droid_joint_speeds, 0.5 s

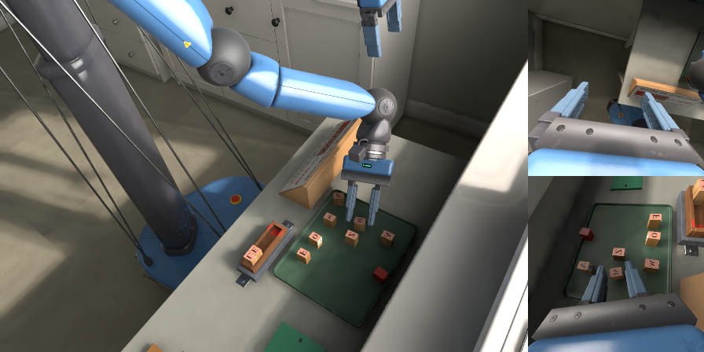R joints -4 25 40 139 87 123, 485 -333 39, -22 -67 -71, -95 31 0, 34. L joints -22 27 83 2 -101 168, 582 1 230, 14 -9 -99, -57 -82 -1, 94. Torso joints 776. Base. Camera 400 -796 737, -12 64 -75, 99 1 -16

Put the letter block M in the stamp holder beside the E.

[0.00, -0.01, 0.02, 0.00, 0.01, -0.01, 1.00, 0.00, 0.00, 0.00, 0.00, 0.00, 0.00, 0.00, 0.000, 0.000, 0.000, 0.000]
